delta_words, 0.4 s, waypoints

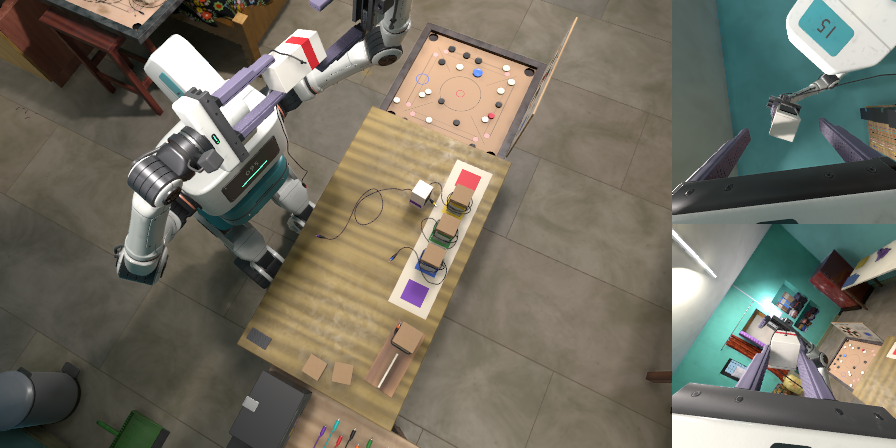R -149 631 475, 63 11 77, 28 89 -36, 48. L -72 643 567, -64 -11 -76, -7 99 -8, 127. Base. Camera 1416, -7 95 32, 100 7 0

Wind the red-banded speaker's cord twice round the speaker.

R left 1 up 1 near 1 tipaway 31 cw 6 tipleft 37 close 10 L near 1 tipnear 28 ccw 5 tipright 34 B500500500
